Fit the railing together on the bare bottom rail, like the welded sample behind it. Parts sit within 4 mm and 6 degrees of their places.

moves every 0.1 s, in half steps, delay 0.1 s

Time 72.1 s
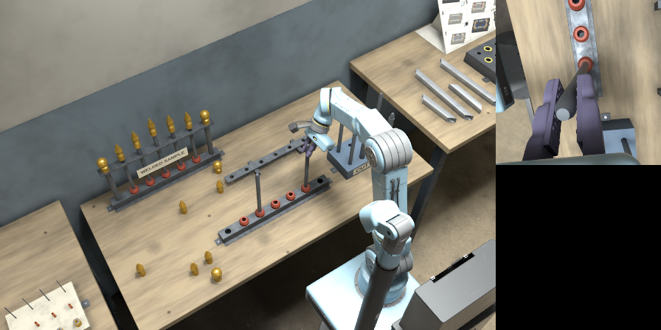C552 R525830519460588474445500584013e573757460

R500524500498500498500
R500528502
R500530502
R502528502498500500500
R502522500
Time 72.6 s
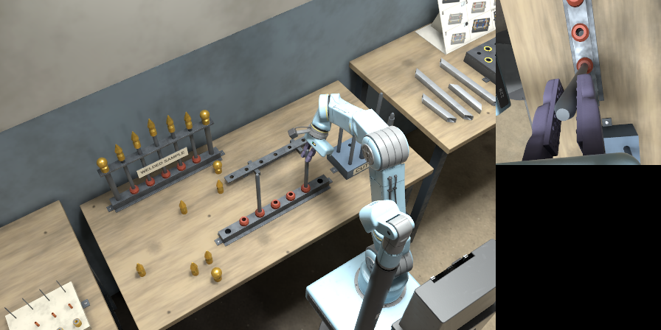C552 R525837519461588473445501584013e571758463

R500516500
hold
R500504500
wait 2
R500504500500500500513
hold
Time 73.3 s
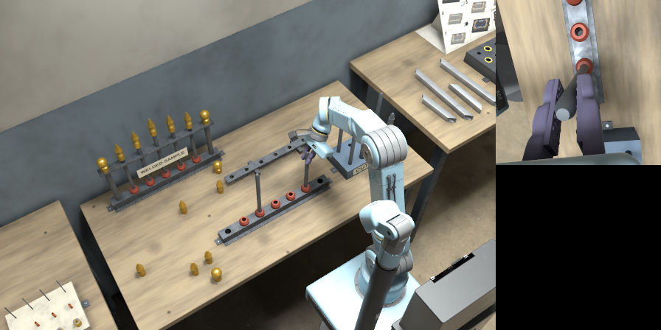C552 R525840519460588473445501584013e571759464

hold
hold
R500494502
R500484506
R504470510
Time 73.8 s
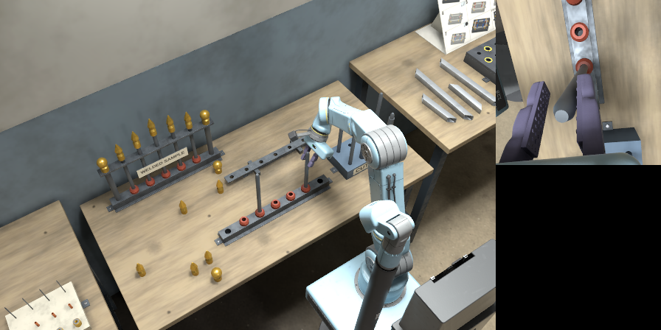C552 R525840520460588473445501584026e571759465

R510456512
R518456514
R526468518
R542480526500498500504
R560486536502496500500
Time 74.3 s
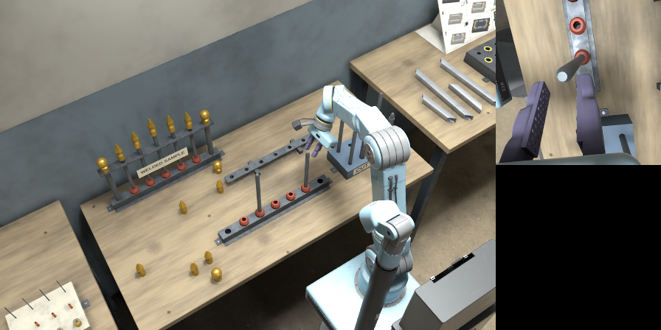C552 R529830523460588473445501584026e572758464

R574488544502496500500
R578492548500496500500
R580496550500496500500
R582498548500496500500
R580498546500496500500
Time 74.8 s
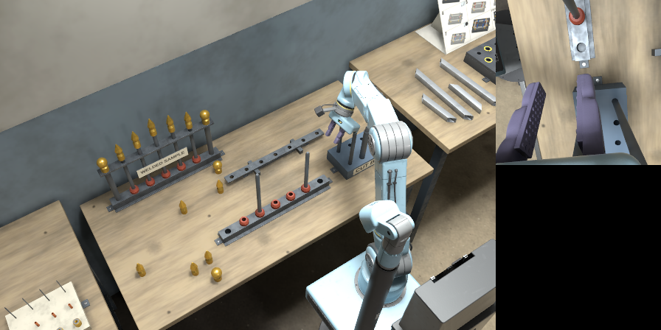C552 R548827535461588472442500581030e576760471

R574500544500496498500e526518542
R562502538
R544502526500498500500
R522500514
R508500506
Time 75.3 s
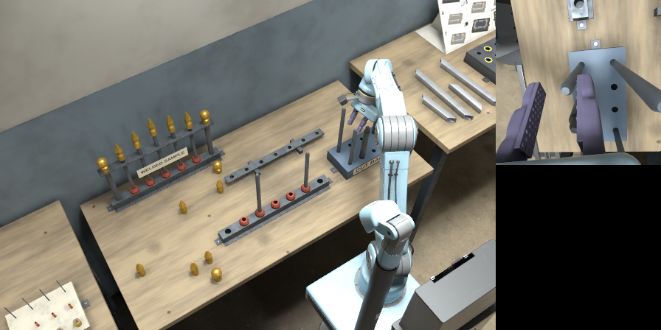C552 R567827546462588471440500580030e582765481

hold
hold
hold
R498516494
R496534490
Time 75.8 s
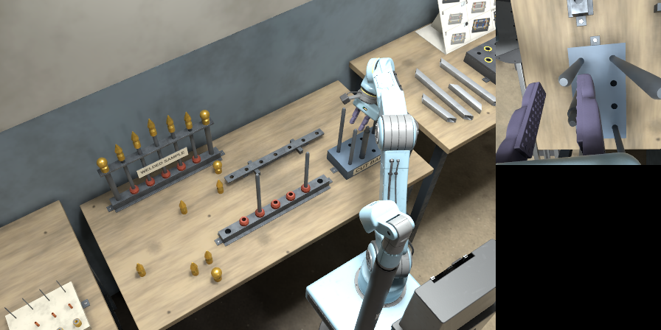C552 R568828547462588471439500580030e582765482

R496544488
R498544490
R500536494
R502526496
R502518498
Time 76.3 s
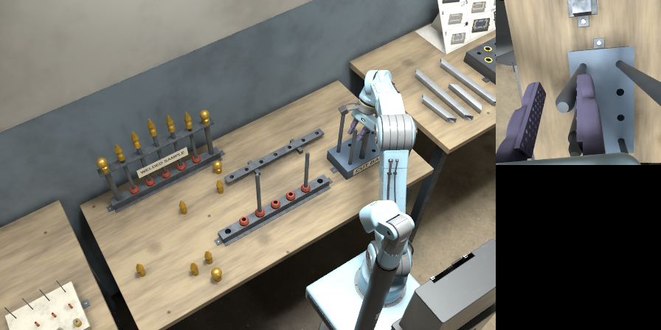C552 R567838544462588471439500579030e582765482

R502512498
R502506498
hold
R500500500
R500500500500500500470
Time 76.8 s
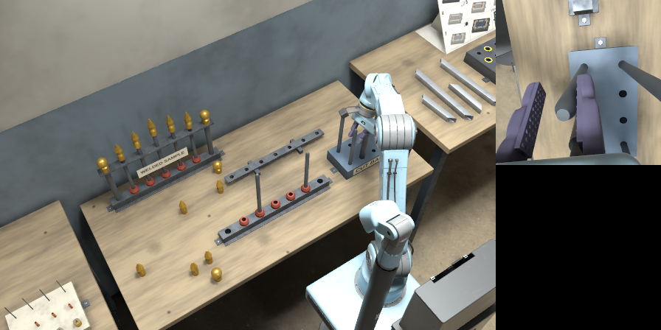C552 R567841544462588471439500580030e582765483

hold
hold
hold
hold
hold
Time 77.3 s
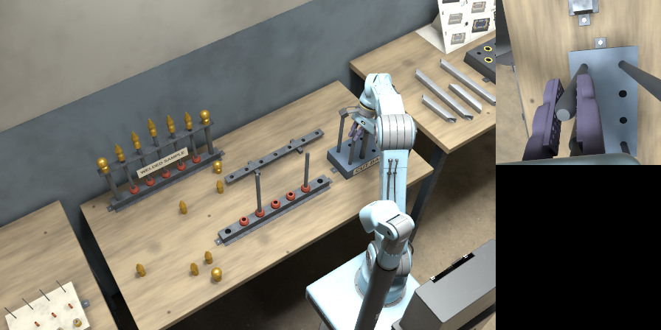C552 R567841544462588471439500580013e582765483

R500496500
R500476500
R500454500
R500444500
R496444500
R484456494
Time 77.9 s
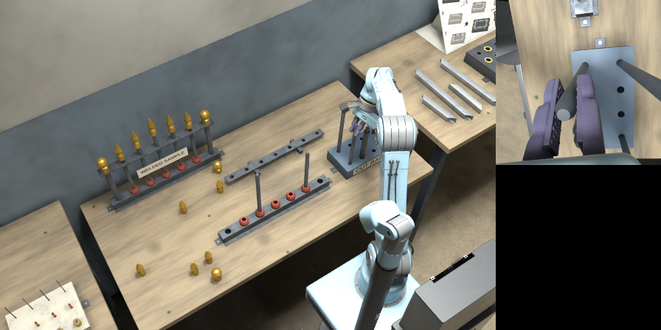C552 R567833544463588471439500580013e582764480

R468474488
R442484478500496500500
R422488470500494500500
R410488466500494500500
R410490466500494500500
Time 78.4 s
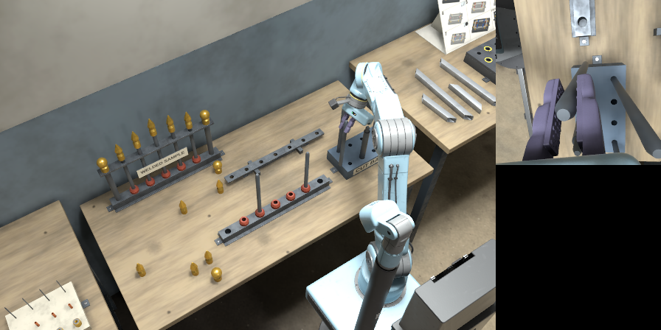C552 R555825539463588470437500578013e579762475

R408486466500492500500
R408484466500492500500
R408482470500492502500
R410480470500490502500
R410478472500490500500
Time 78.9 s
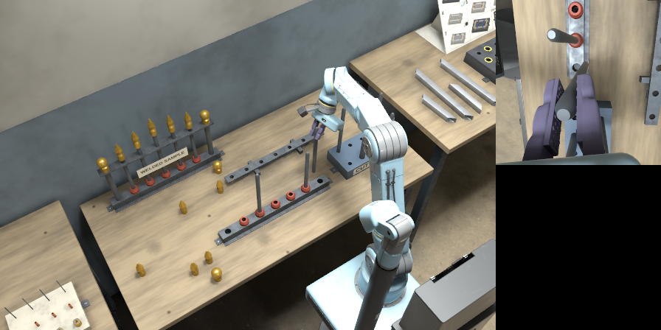C552 R530822530465588468432500573013e572760470

R410476472500492500500
R410478470500492500500
R412480466500490500500
R414486460500490500500
R416492452500492502500
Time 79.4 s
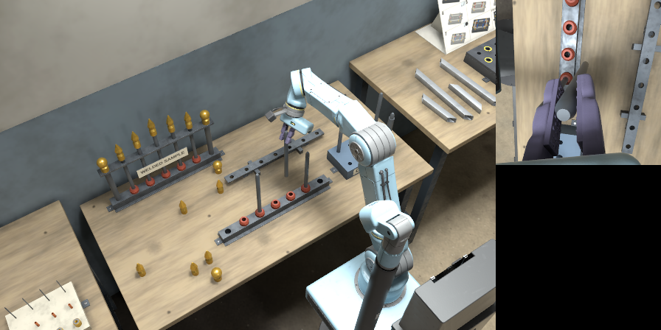C552 R505816521469588465426501567013e563762470

R420500444500492502500
R428508440500492500500
R434516432498492500500
R440520428498492500500
R444522428500494500500
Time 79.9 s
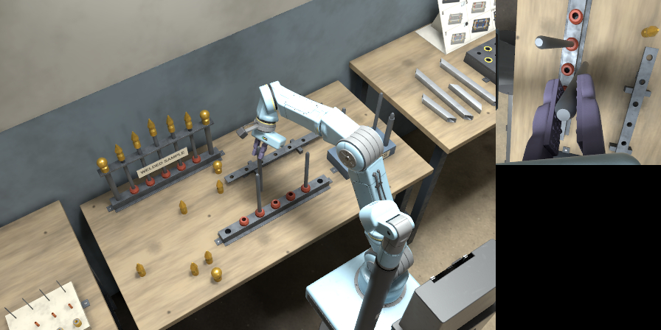C552 R484818505472588462421500561013e556763467

R448524432500494500500
R460518446500496500500
R474512464
R488504482
R496500494
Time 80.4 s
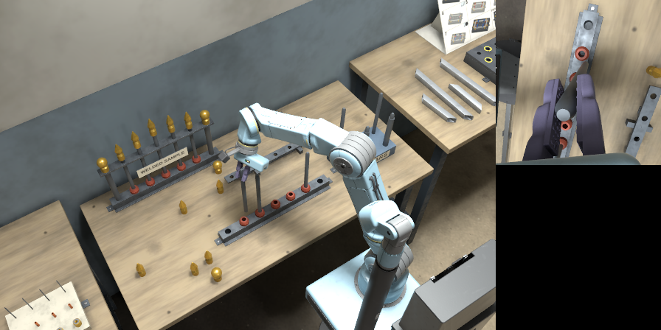C552 R472823489473588461418500557013e551763463

hold
hold
R498506488
R494514476
R494516480
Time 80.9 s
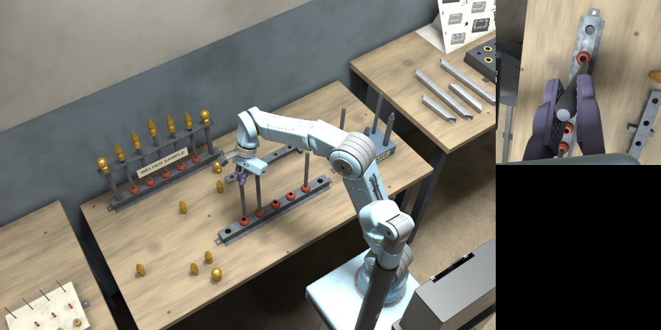C552 R471825487473588461418500557013e551763462

R498516492
R500514498
R502512500
R502512500
R500516500
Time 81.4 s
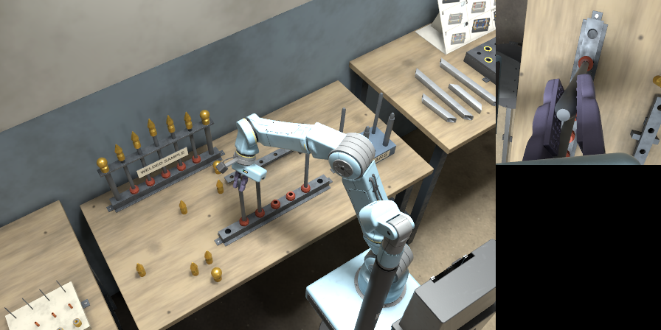C552 R470829485473588461418500557013e550763462

R500522500
R500530500
R500532500
R500534502
R500526500
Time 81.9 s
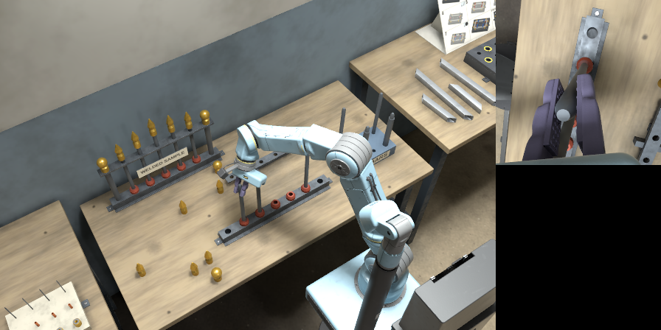C552 R470837485473588461418500557013e549764463

R500518500
R500508500
hold
hold
R500506500500498500513
hold
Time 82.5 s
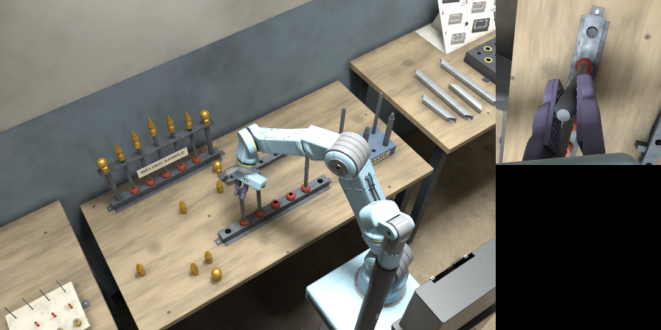C552 R470840485473588461418500557013e548765464

hold
hold
R500492502
R498480508
R502464514
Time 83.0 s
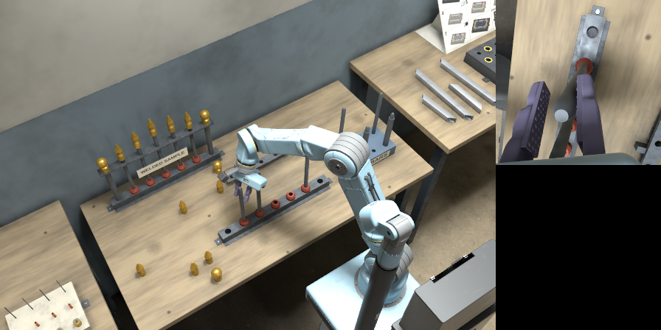C552 R470840485474588461418501557026e547765464

R508448518
R520440522500502500511
R532442530500504500500
R548454538500506500500
R562468542500506500500
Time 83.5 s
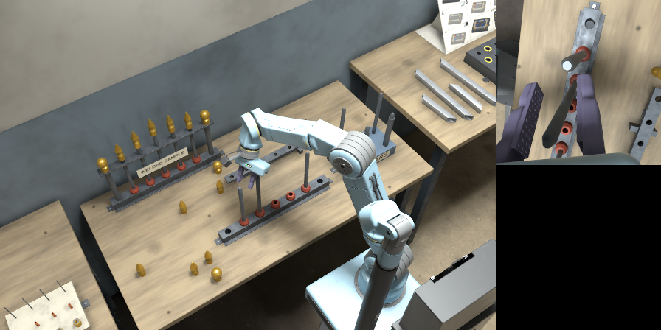C552 R474826491473588461419500558037e552763463

R574478546500508500500
R582488550500510500500
R588494552500510500500
R590498552500510500500
R590504552500512498500
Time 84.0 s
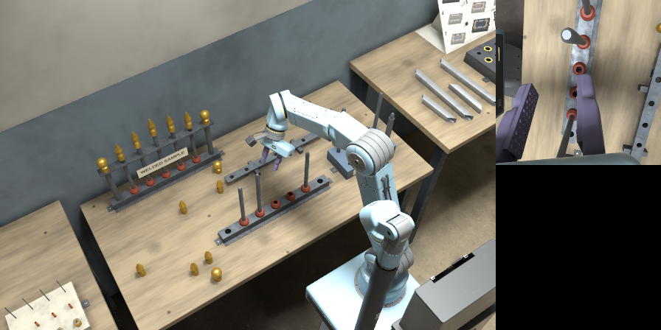C552 R494821504469588464423500564037e562759462

R590506552500512498500
R590508552500512500500
R590510552500514500500
R588510552500514500500
R586512552500514500500
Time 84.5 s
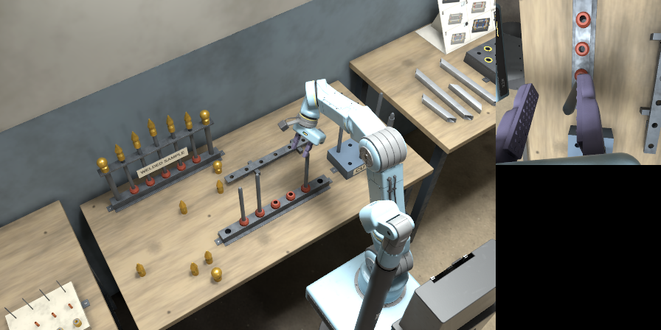C552 R519822518465588468432500573037e570758463

R588514554500514498500
R588516554500514498500
R586516554500514500500
R588516554500514500500
R588516554500514500500
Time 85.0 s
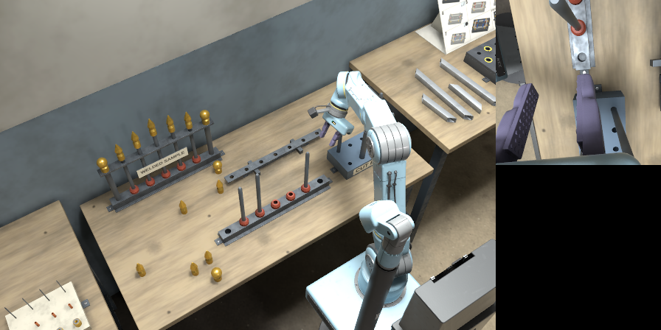C552 R543826533461588472442500581037e575760469

R586514552500514500500
R588512554500512500500
R588510554500512498500
R588510554500512498500
R586508554500512500500
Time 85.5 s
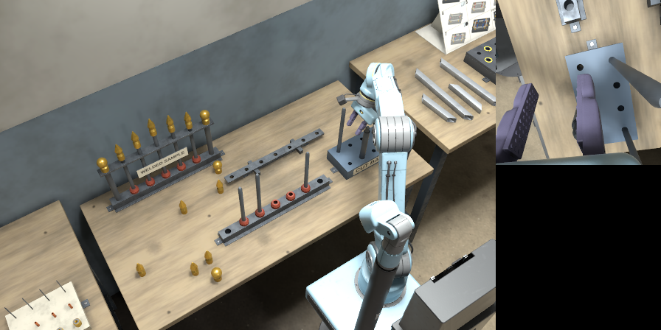C552 R568830548458588477453501588037e581765481

R588508554500512500500
R588506554502510500500
R586506552502508500500
R584506550500508500500
R570506544500506500500
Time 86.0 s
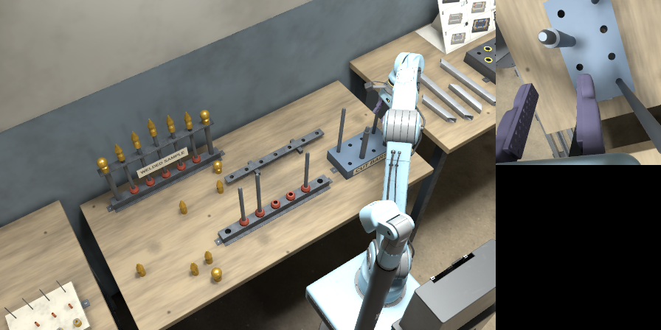C552 R592832563456588482461500592037e591774495

R550504532500504500500
R526502516
R510500506
hold
hold
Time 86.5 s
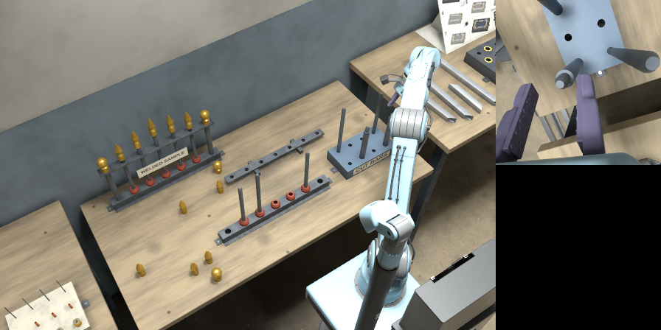C552 R604832570456588483464500593037e598781503

R496522496
R494544492
R494554492
R496554492
R498548492
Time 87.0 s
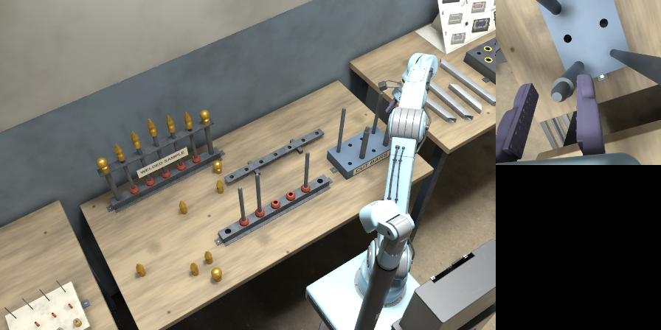C552 R603840569456588483464500593037e597781503

R500536494
R502524496
R502516498
R502508498
hold
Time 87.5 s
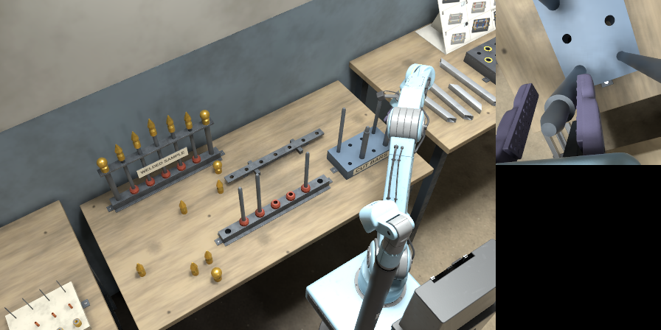C552 R603849568456588483465500593037e596781504

R500500500
R500500500500500500463
hold
hold
hold
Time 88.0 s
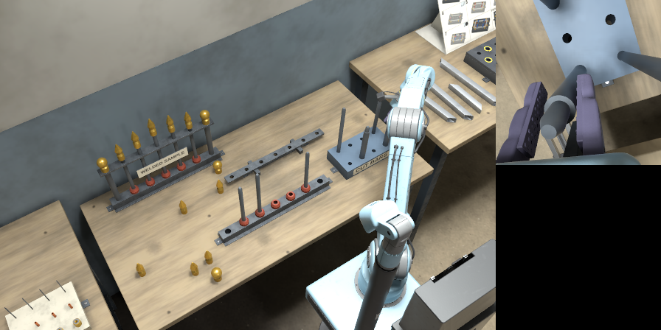C552 R603850567456588483464500593023e596781504

hold
hold
R500496500
R500478500
R500454500
R500438500
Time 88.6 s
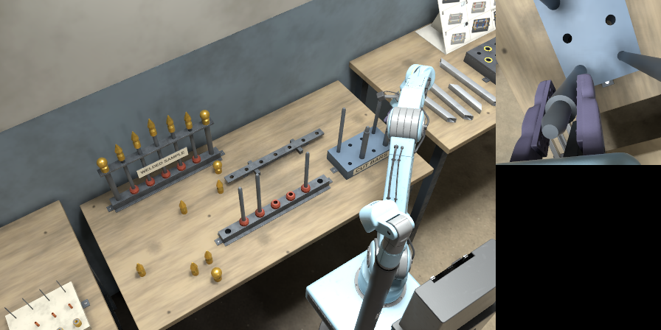C552 R603848568456588483464501593020e596781503

R500438498
R492452486
R480470470500502500500
R462480448
R452482430500502500500
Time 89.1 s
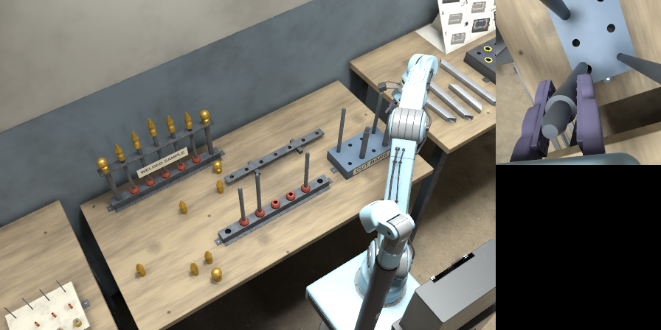C552 R601835564456588483465500594020e595776498

R446484424500504500500
R438486426500506500500
R428490436
R422494444498504500500
R414498458498506500500
